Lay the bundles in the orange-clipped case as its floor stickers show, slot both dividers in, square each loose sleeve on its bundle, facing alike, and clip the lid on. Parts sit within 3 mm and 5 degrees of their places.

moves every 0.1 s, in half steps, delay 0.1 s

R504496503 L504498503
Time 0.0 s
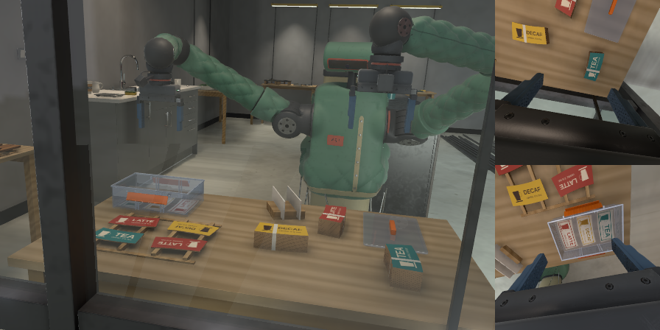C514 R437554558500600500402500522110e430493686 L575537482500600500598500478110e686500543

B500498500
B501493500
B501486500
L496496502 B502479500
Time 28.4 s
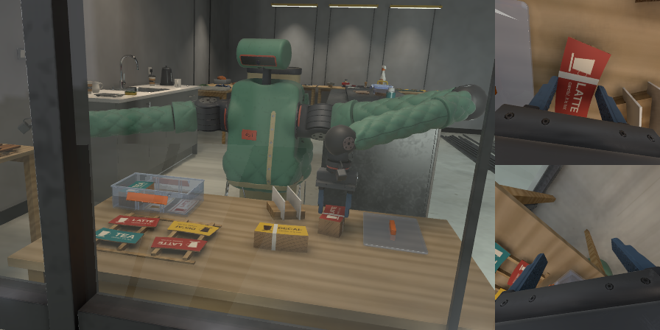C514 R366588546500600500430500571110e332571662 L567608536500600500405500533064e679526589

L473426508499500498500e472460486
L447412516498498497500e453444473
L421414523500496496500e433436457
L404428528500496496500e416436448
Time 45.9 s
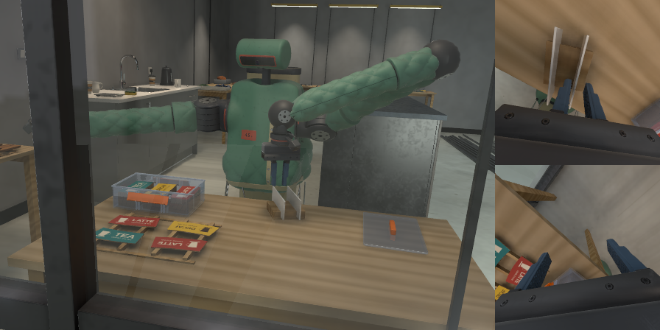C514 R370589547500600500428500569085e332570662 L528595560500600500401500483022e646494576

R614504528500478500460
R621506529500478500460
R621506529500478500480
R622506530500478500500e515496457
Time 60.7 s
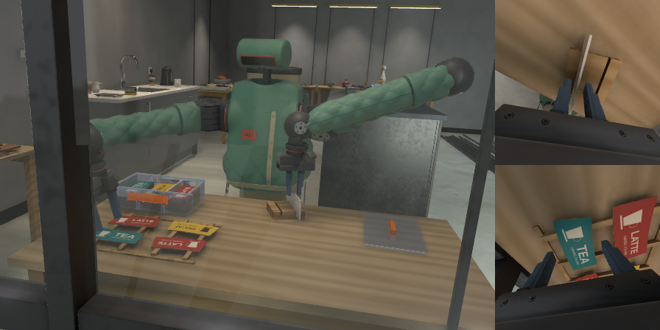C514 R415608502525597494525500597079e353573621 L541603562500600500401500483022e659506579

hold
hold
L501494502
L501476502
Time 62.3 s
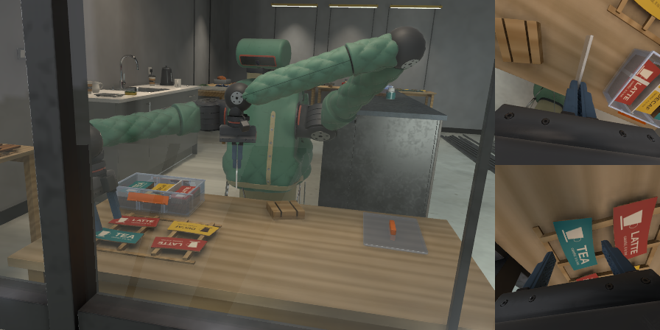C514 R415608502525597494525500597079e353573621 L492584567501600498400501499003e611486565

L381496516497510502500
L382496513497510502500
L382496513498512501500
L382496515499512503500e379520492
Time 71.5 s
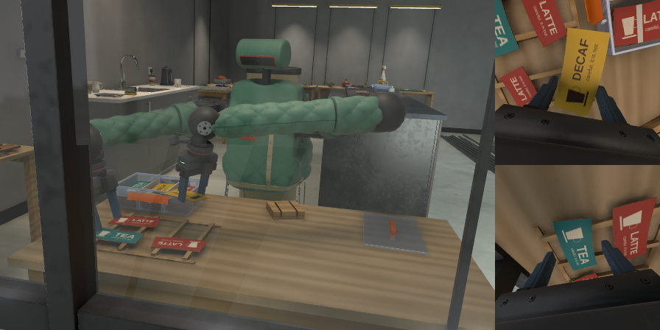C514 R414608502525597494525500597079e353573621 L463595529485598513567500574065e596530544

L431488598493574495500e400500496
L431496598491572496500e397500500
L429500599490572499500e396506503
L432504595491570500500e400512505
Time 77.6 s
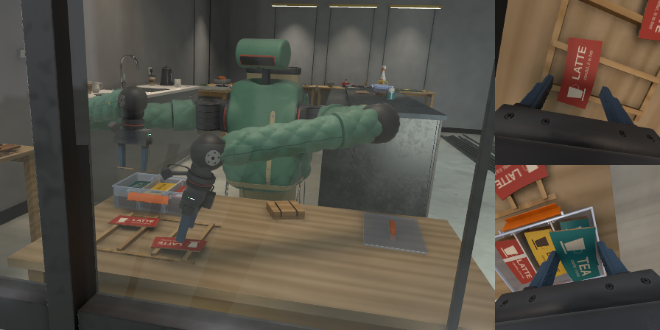C514 R413590571498600495403499525065e331562665 L465608491474597503511500599079e595539542

R502498503500498500500
hold
hold
R503508501 L504506503
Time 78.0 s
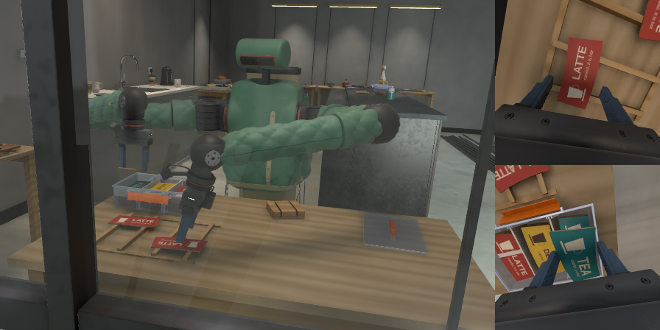C514 R413590573499600495402500521065e331562666 L465608491474597503511500599079e595539542

R503520501 L504516503
R502526499 L504524503500498500500
R502524499501498502500 L503526501
R502520499 L504522503
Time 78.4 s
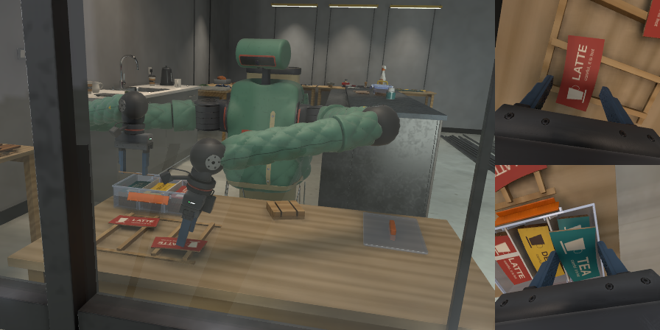C514 R413594572499600495402500522065e331564667 L465611491474597503511500599079e595541542

R503518501500500500500 L504516503
R503510501 L503508501
R504504503500500500509 L501502502
L501498502
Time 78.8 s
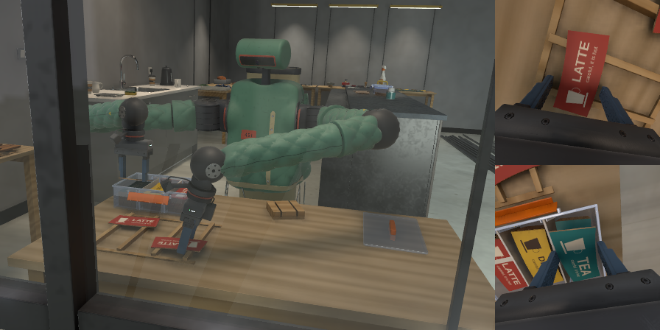C514 R413599572499600496402500521065e331565667 L466615491474597503510500599079e595543541

R503498501500500500510 L503498501498500501482
R501496502500500500505 L503498501
R501496502
hold
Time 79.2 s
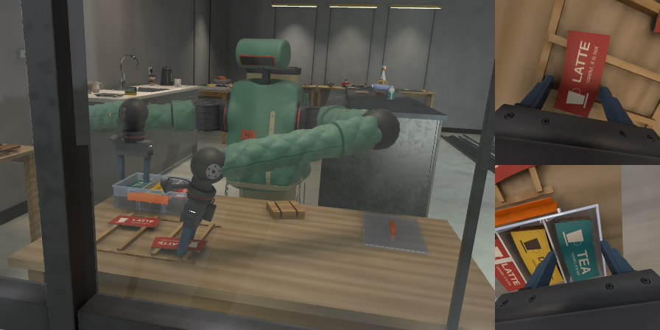C514 R413599572499600496402500521075e331566667 L466616491474597502510500599069e595543541

R502494499 L501492502
R495476498500506500500 L501476506500504500500
R482456492500514500509 L500458516499510498496
R448448476502534499500 L497440543499528494500
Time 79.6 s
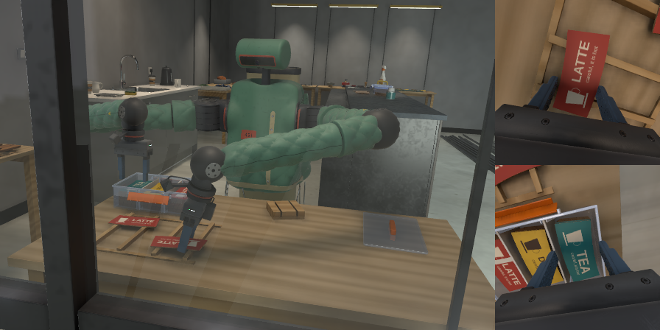C514 R412598572499600496402500522070e331565667 L465614491474597503511500599065e595542541

R421456464503550498500 L493430570499548489500e477468504
R417470462505554497500e499490498 L489434591496560489500e472464504
R429482466503548498500 L487438601496568489500
R452490476502532499500 L489450607494570490500
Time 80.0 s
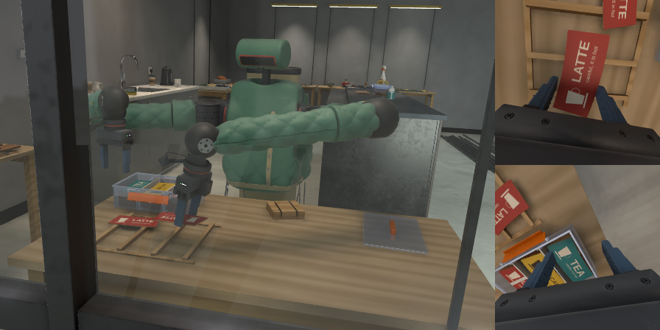C514 R398589565499600499414500551079e330562668 L464601504482598507540501592065e593534543

R474494487500518500500 L487456608491570489500
R493496495501508502500 L487462608490570490500
L486466611491570491500e461476504
L485474609490570494500e463480503
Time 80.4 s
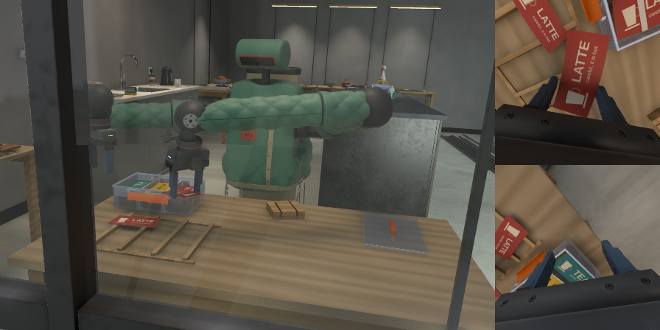C514 R391588561500600500423500564079e330562668 L460592526494600507580501560065e589528544

L483480610488568495500e458484503
L483488610488568495500e460490502
L484496603489564497500e462496501
L487502583491554500500e468502500
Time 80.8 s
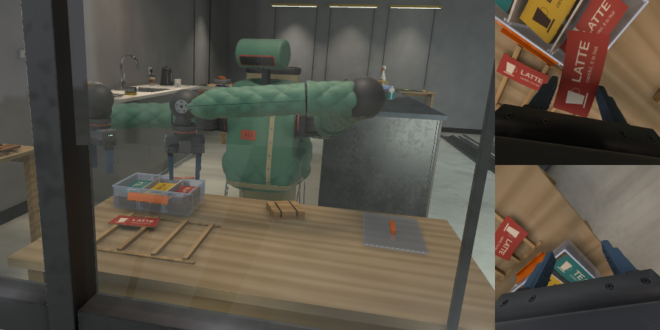C514 R391588561500600500423499564079e330562668 L457589549500600500599500513065e583522545

R503496501 L489506563492540502500
L494506542497526502500
L497504524498514501500
L501500511498506501500
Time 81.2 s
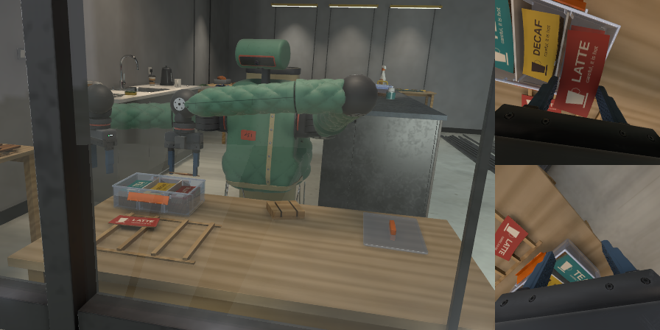C514 R391588561500600500423499564079e330562668 L454590563499600494598500482065e578521545

hold
L504496503500500500500
hold
L501500502
L501510502
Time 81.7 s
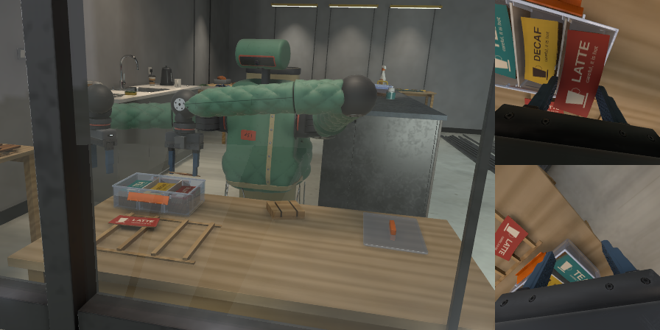C514 R391588561500600500423499564079e330562668 L454590564498600494598500479065e578521545

L503518501
L503524501
L502526499
L501522502
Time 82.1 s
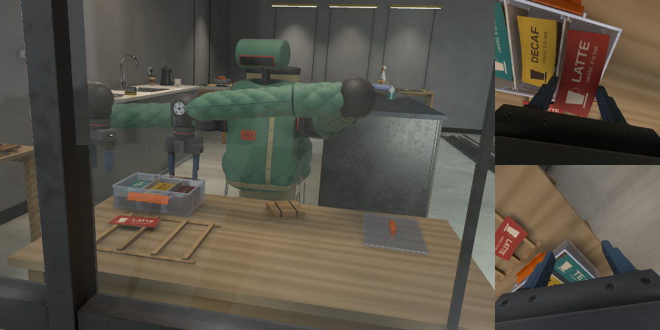C514 R391588561500600500423499564079e330562668 L454594564498600494598500479065e578524544

L501518502
L503510501
L503504501500500500509
hold
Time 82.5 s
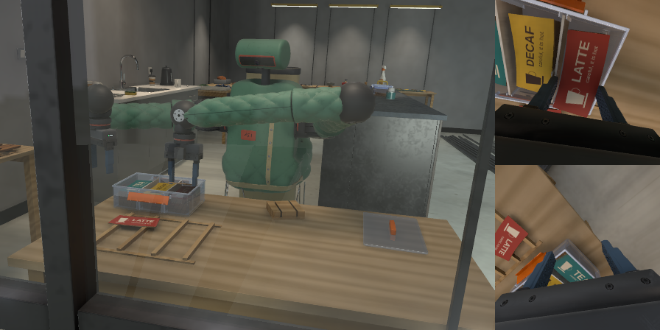C514 R391588561500600500423499564079e330562668 L453599564498600494598500479065e577526544

L501498502500500500510
L503498501500500500505
hold
hold
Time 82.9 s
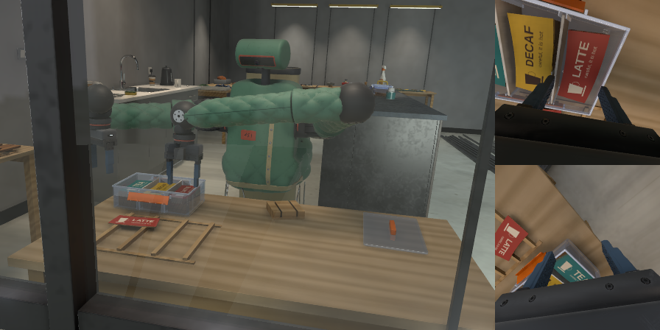C514 R391588561500600500423499564079e330562668 L453599564499600494598500479075e577526544

L504494503
L510478501500496500500
L524460498500488500460
L559454488501470502500e554476507
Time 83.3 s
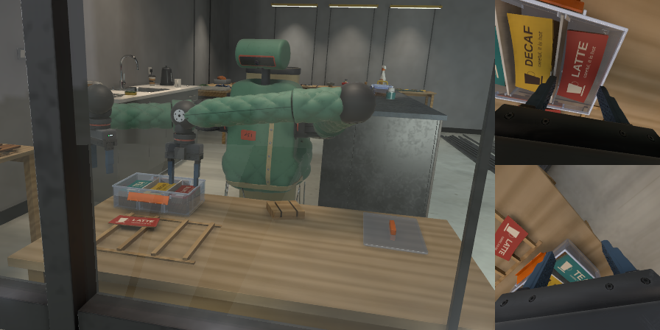C514 R391588561500600500423499564079e330562668 L454598564499600494598500480070e578526544

L594460480501452502500
L619474475500438500500
L625490474502432499500
L627498473502428499500e616498520
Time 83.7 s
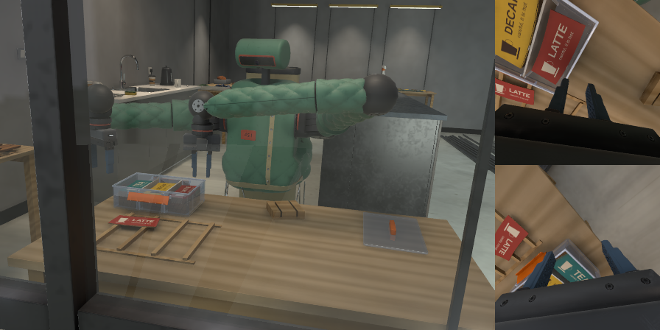C514 R391588561499600500423499564079e330562668 L471590560500600494599501512030e596520546

L629502472503428501500e614498528
L625504474503430501500
L628508475502428499500
L627510473500428500500e612516541
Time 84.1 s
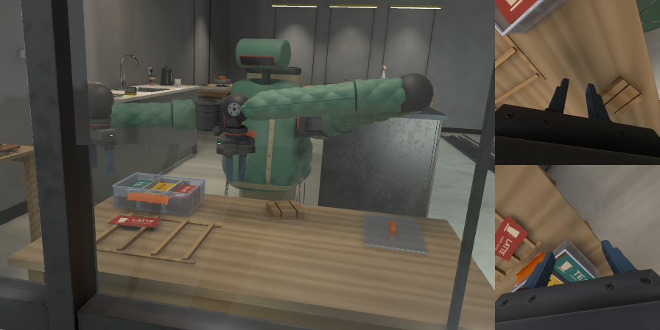C514 R391588561500600500423500564079e330562668 L498591554502600496580501560030e622519553

L627512473500428500500e613516547
L630514474501428502500e613520554
R501496502 L627514473501428502500
L625514474500428500500
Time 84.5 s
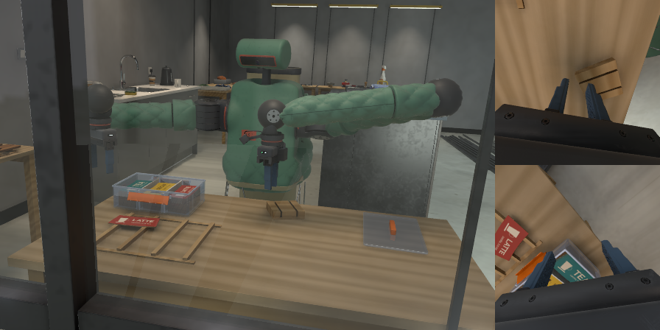C514 R391588561500600500423500564079e330562668 L525594549503600498538501592030e648522564

R503498498500502500500 L622514473500430500500e593536560
R516502487501512497500 L626514471500428500500e593534568
R529506470504524495500 L627516473501428502500e588536572
R549512448507540492500 L625516474500428500500e581538572
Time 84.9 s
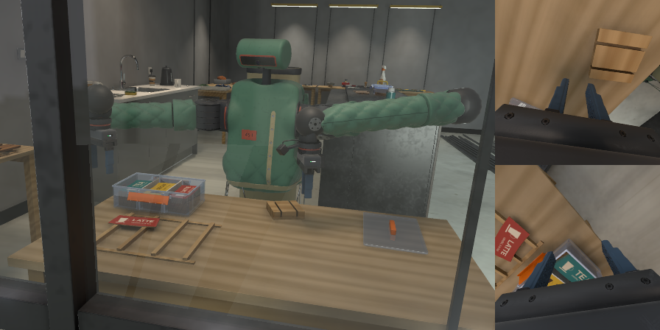C514 R392589560500600500426500567079e331562667 L551597543502600500486500599030e671529579

R563516428509554488500 L627516473500428500500e576540575
R575524417508562486500 L626516471498428501500e570542576
R579530415507566484500 L627516473498428501500e562542575
R573540421505566484500 L621512474497430499500e551536568
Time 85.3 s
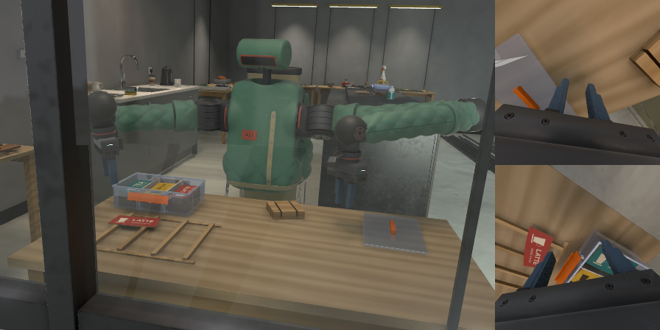C514 R404593546510599505455500589079e336565650 L578601537500600501437500578030e689538597

R566548425502562483500 L617510476497432499500
R549550441499552487500 L597506480500444500500
R535544460499540489500 L574504484500458500500
R517530477498526492500 L547500490499472498500
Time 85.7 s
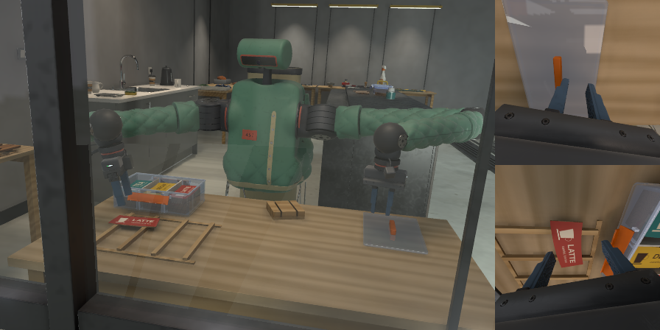C514 R418602530522598501497499600079e343571637 L602605532500600500408499540030e700547613

R508518489497514495500 L528498496499484498500
R503506496 L511496499499492498500
R501500502500502500500
hold
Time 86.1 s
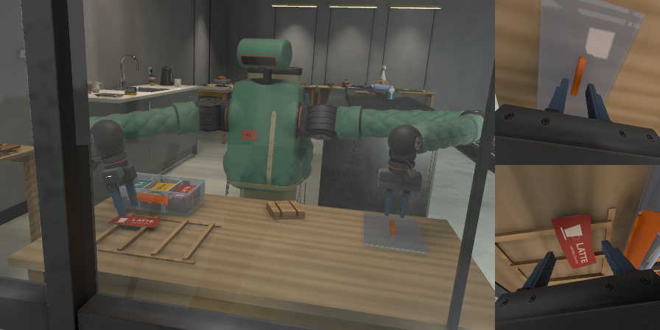C514 R421607526526597497510500599079e344574636 L610605530500600500403500525030e702549617

R498498501
hold
L499496503
R497498504 L497496504
